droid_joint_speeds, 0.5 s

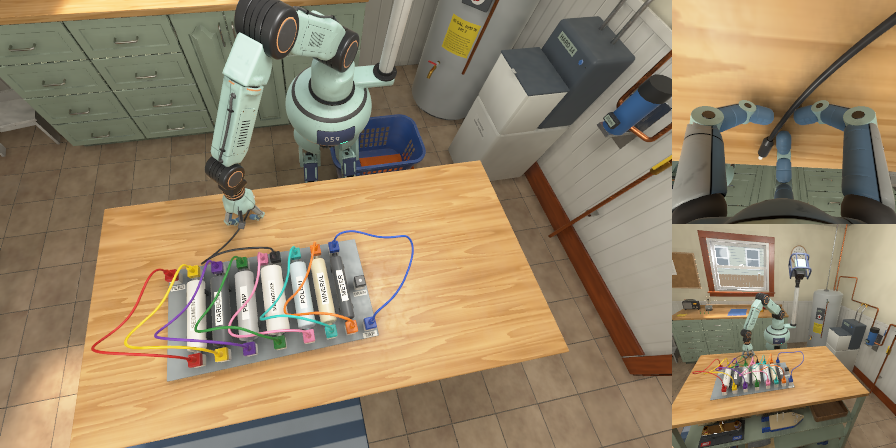R joints 43 44 99 7 34 68, 367 -354 5, 0 1 -100, -44 -90 0, 25, tips 0 -21 132, 18 10 133, -18 10 132. Torso joints 304. Base. Camera 884 -197 937, -42 12 -90, 19 98 4

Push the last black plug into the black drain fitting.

[0.00, -0.03, 0.01, -0.02, 0.04, 0.00, 0.81, 0.000, 0.002, 0.000, 0.000, 0.000, 0.000, 0.000, 0.000, 0.000, 0.000, 0.000, 0.000, 0.000]
